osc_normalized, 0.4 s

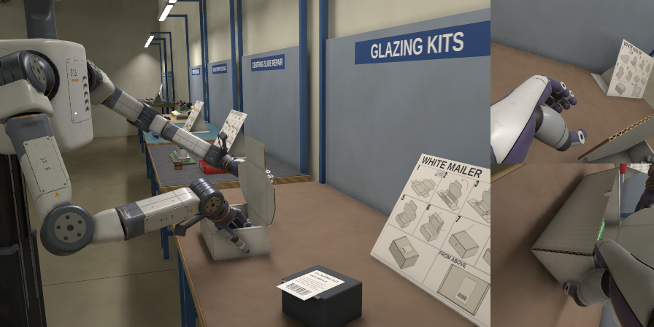R 543 -47 26, 61 2 -79, -14 99 -8, 4, tips 15 36 124, 21 55 125, 4 55 124, -12 55 121, -28 54 109. L 602 244 137, 21 -89 -41, -98 -22 -2, 43, tips 15 -18 124, 21 -76 125, 4 -76 125, -13 -77 122, -27 -78 109. Base. Camera 523 -1240 480, 2 98 -18, 100 -3 -3

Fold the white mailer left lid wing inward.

[0.000, 0.000, 0.000, 0.000, 0.000, 0.000, 0.99, 0.000, 0.000, 0.000, 0.000, 0.000, 0.000, 0.003, 0.006, -0.001, 0.000, 0.000, 0.000, 0.000, 0.000, 0.000, -0.098, -0.008, -0.005, -0.003, 0.007, -0.007, 0.11, 0.000, 0.000, 0.000, 0.000, 0.000, 0.000, 0.000, 0.000, 0.000, 0.000, 0.000, 0.000, 0.000, 0.000, 0.000, 0.000, 0.000, 0.000]
